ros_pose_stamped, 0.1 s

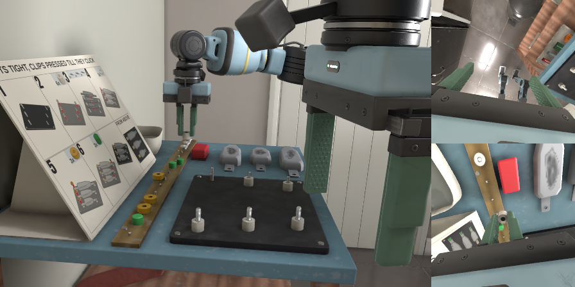R 560 -475 86, 0 0 -100, -97 24 0, 18. L 492 207 182, 0 0 -100, 0 -100 0, 110. Base. Camera 640 464 303, -16 -95 -25, -99 15 3
right_pose: {position: {x: 0.5595, y: -0.4749, z: 0.0857}, orientation: {x: 0.616, y: -0.788, z: 0.003, w: 0.000}}
right_gripper: {position: 0.0184}
left_pose: {position: {x: 0.4921, y: 0.2072, z: 0.1825}, orientation: {x: 1.000, y: 0.001, z: 0.000, w: 0.000}}
left_gripper: {position: 0.1100}
base: {forward: 0.0000, left: 0.0000, turn_left: 0.000}

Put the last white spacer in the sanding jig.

right_pose: {position: {x: 0.5466, y: -0.4243, z: 0.0863}, orientation: {x: 0.616, y: -0.787, z: 0.000, w: 0.000}}
right_gripper: {position: 0.0000}
left_pose: {position: {x: 0.4925, y: 0.2069, z: 0.1821}, orientation: {x: 1.000, y: 0.001, z: 0.000, w: 0.000}}
